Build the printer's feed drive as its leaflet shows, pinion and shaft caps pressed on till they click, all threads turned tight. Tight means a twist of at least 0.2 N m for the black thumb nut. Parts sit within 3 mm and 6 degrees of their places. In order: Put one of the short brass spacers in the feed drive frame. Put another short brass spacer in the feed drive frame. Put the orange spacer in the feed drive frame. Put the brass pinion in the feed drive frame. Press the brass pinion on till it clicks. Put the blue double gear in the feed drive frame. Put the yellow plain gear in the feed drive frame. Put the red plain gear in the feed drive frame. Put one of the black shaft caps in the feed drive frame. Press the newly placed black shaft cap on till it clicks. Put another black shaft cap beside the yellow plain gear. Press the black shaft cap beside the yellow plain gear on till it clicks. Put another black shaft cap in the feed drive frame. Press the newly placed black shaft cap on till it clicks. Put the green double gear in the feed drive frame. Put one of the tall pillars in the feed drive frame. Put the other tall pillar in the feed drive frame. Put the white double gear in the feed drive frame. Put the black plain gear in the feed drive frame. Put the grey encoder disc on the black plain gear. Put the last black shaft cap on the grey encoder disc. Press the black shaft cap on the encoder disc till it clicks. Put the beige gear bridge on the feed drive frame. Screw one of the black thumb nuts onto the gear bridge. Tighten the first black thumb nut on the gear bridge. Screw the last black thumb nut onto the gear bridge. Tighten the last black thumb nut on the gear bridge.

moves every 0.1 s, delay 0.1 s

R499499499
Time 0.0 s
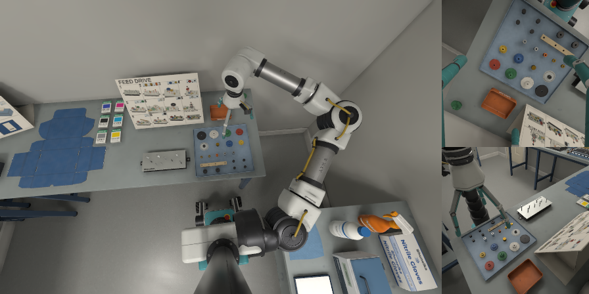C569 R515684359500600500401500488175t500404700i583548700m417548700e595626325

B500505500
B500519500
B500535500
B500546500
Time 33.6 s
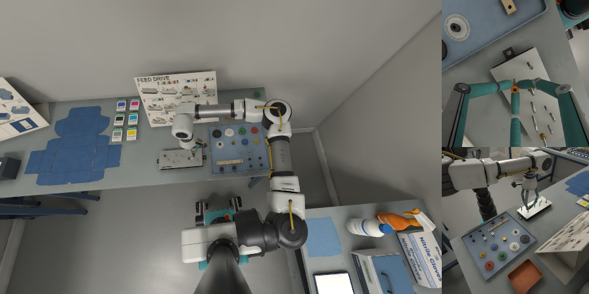C569 R465728334500600500421500439009t500489699i509505699m490506699e553646340

R499507499
R499506499i489496496m511492495
R499506499
R499506499
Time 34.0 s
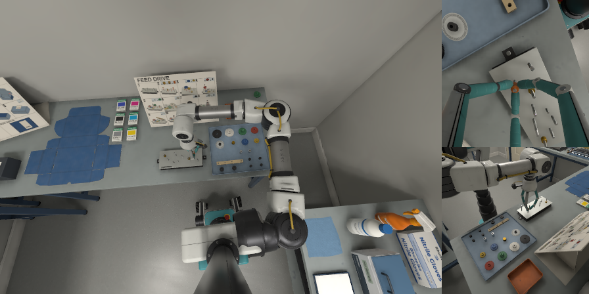C569 R465731334500600500421500439009t500489699i508506699m489505699e553647340

R499507499
R499507499t500506498i492495497m510495497
R499506499t500505499i494496498m508497498
R499506499m508497497
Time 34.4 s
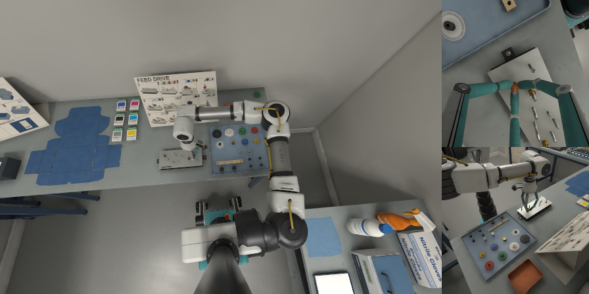C569 R465733334500600500421500439010t500488699i508506699m489505700e553649340

R499506499m508496497
R499506499t500505498i493496497
R499506499
R500506499
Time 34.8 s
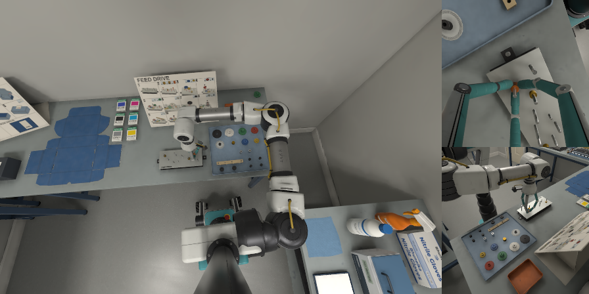C569 R465735334500600500421500439010t500488699i509505699m489506699e553650341

hold
hold
R499499499t500506498i491495497m510495496
Rm510494496
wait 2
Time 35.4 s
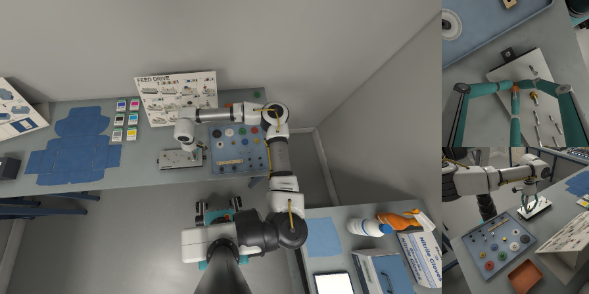C569 R465736334500600500421500439009t500488699i509505699m490506699e553650341

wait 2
Ri492495497m509496497
R499498499t500502499i497498499m504498499
R499497499t500499500i501500500m499500500
R499495499t500499500i501501500m499500500
R500489499t500498500i501501500m498501500
R500481499t500498500i502501500m498501500
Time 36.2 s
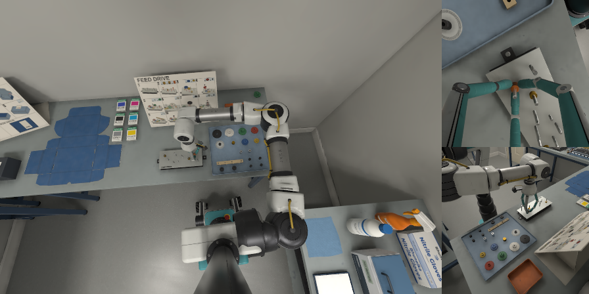C569 R465735334500600500421500439013t500487699i510506699m488506700e553649340

R502470499t500496500i504503500m496502500
R507462501500501500500t500494500i507504500m494504500
R523465507500503500500t500495500i506504500
R541474514500505500500t500497500i504502500
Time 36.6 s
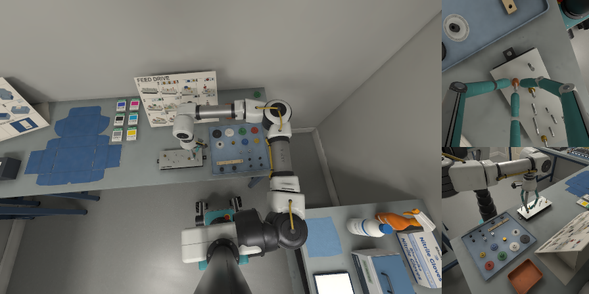C569 R467726334500600500421500439025t500481699i516509699m483509700e556644340

R555485520500508500500
R561492521500510500500t500499500
R562496522500511499500
R562498522500512499500
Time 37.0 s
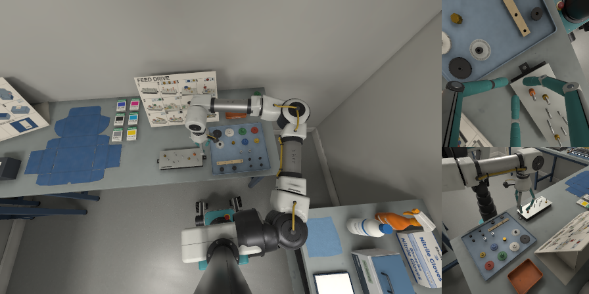C569 R484721341499600500416499446029t500479699i518511700m481511700e575643337

R562500522500512499500
R562503522500512499500e557503478
R560511520500511499500e553507477
R556518519500510499500e548510477
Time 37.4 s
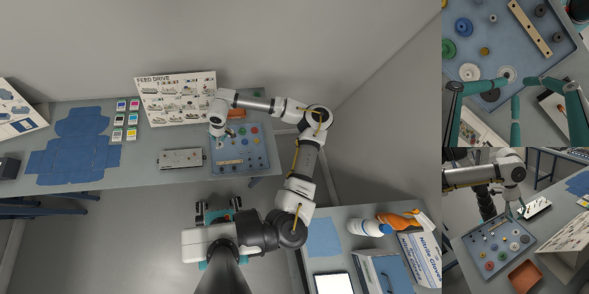C569 R504721348500600500409500458030t500479699i518511700m481511700e593644331

R545527515500508500500e536514481
R533532511
R519530506
R509524503
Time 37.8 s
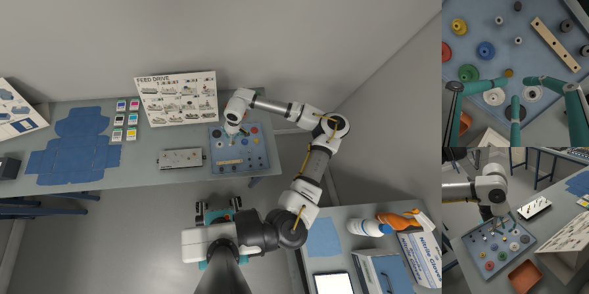C569 R518731353499600500406499466030t500479699i518511700m481511700e602649326

R503514501
hold
hold
hold
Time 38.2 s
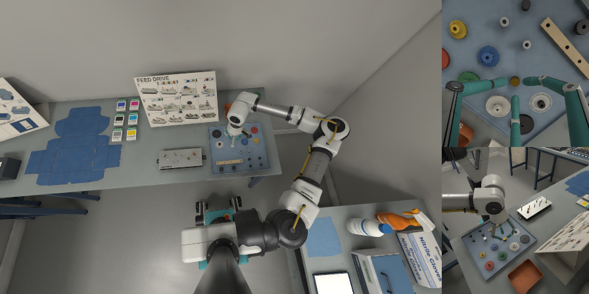C569 R520736354500600500406500466030t500479699i518511700m481511700e603650325

hold
R499503499
R499508498
R499513498
R499515499
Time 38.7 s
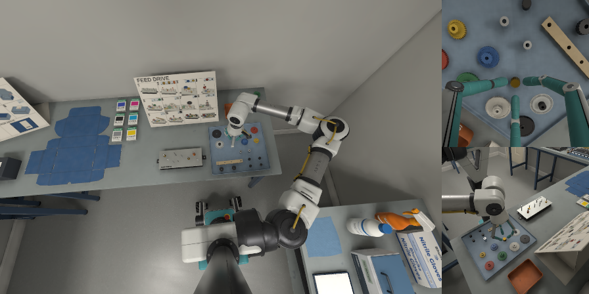C569 R520738354500600500406500466030t500479699i518511700m481511700e603651325

R499514499
R499511499
hold
hold
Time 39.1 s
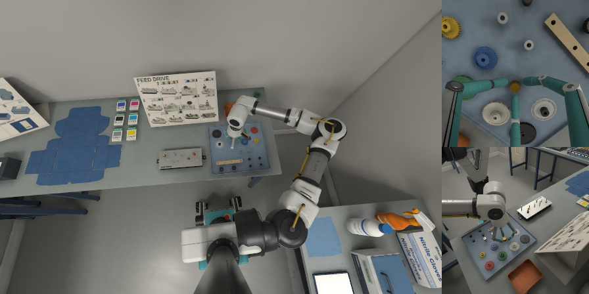C569 R520742354500600500406500466030t500479699i518511700m481511700e603653326

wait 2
Rt500502500i498498500m503498500
Rt500504500i496497500m505497500
Rt500504500i496498500
Rt500504500i496498500m505497500
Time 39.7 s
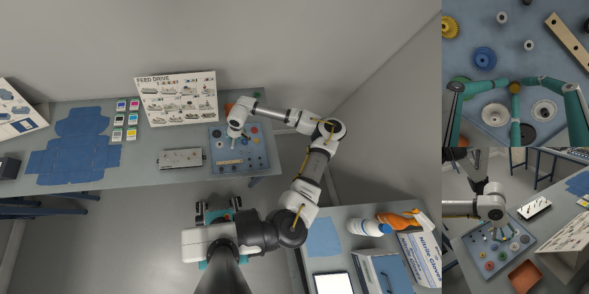C569 R520742354500600500406500466023t500482699i515509699m485509700e603654326

Rt500504500i496498500m505497500
Rt500504500i496498500m505497500
Rt500500501i496498500m501500500
Rt500502499i496498498m504497498
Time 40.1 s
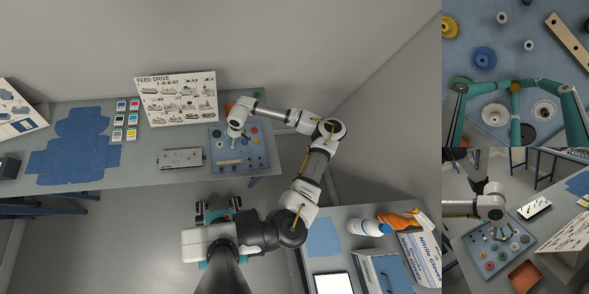C569 R520742354500600500406500466015t500485700i512507700m489506700e603654326

Rt500507497i491495496m510494496
Rt500506497i494496497m509495496
R499498499m508496497
R499491499t500505499
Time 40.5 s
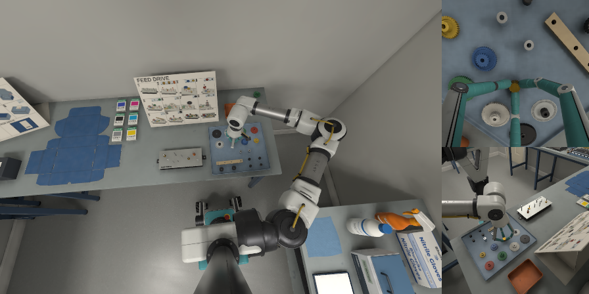C569 R520742354500600500406500466013t500485699i511506699m490506699e603654326

R499481499
R496467498i493496498
R490456495
R477451491500500499500e485477508
